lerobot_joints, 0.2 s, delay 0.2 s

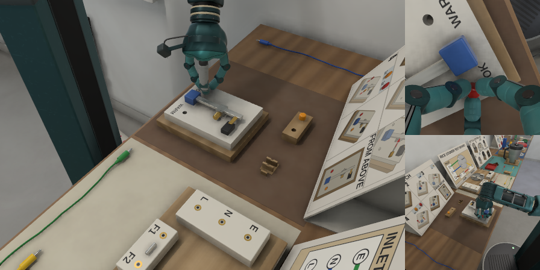R joints 17 -13 114 -38 -88 -111, 290 -134 60, -1 0 -100, -1 100 0, 8, tips 0 -11 151, 11 6 152, -12 7 152. Torso joints 779. Base. Camera 373 -803 586, -10 69 -71, 99 11 -4
{"j1.pos": 16.7, "j2.pos": -13.0, "j3.pos": 114.5, "j4.pos": -38.0, "j5.pos": -88.4, "j6.pos": -110.6, "grip.pos": 6, "thumb_x.pos": 0.0, "thumb_y.pos": -10.9, "thumb_z.pos": 151.4, "index_x.pos": 11.0, "index_y.pos": 6.4, "index_z.pos": 151.6, "middle_x.pos": -12.2, "middle_y.pos": 7.0, "middle_z.pos": 151.5, "t1.pos": 779.0, "forward.pos": 0.0, "left.pos": 0.0, "turn_left.pos": 0.0}

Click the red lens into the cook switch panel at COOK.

{"j1.pos": 16.8, "j2.pos": -13.0, "j3.pos": 113.0, "j4.pos": -38.0, "j5.pos": -87.2, "j6.pos": -109.7, "grip.pos": 0, "thumb_x.pos": 0.0, "thumb_y.pos": -0.3, "thumb_z.pos": 145.8, "index_x.pos": -2.1, "index_y.pos": -0.7, "index_z.pos": 144.4, "middle_x.pos": 1.7, "middle_y.pos": -1.9, "middle_z.pos": 143.5, "t1.pos": 779.0, "forward.pos": 0.2, "left.pos": 0.0, "turn_left.pos": 0.0}
